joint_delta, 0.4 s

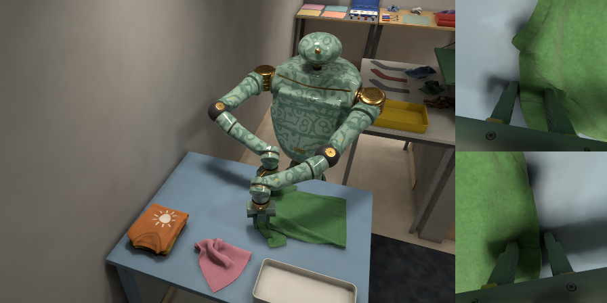R joints 90 18 -115 106 95 -74 113, 383 -40 14, -1 5 -100, 1 -100 -5, 37. L joints 73 -8 -71 34 88 -102 -77, 575 15 14, -2 6 -100, -51 86 6, 36. Torso joints 319. Base. Camera 1412 385 1072, -68 -42 -60, -52 85 -2

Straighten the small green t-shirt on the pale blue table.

R499492502494503499502488 L492518499533502492514490 B500500500
